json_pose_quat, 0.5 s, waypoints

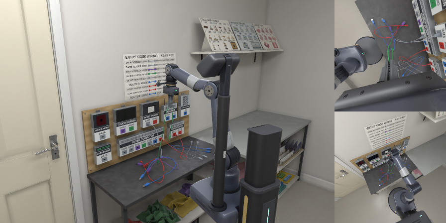R 475 118 445, 0 5 -100, 99 11 0, 2. Base. Camera -828 842 820, 85 -46 -27, -48 -88 0
{"arm": {"position": [0.475, 0.118, 0.445], "rotation": [0.019, -0.666, -0.745, -0.020], "gripper": 0.002}, "base": [0.000, 0.000, 0.000]}

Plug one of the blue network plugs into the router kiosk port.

{"arm": {"position": [0.435, 0.122, 0.450], "rotation": [0.020, -0.535, -0.844, -0.016], "gripper": 0.000}}
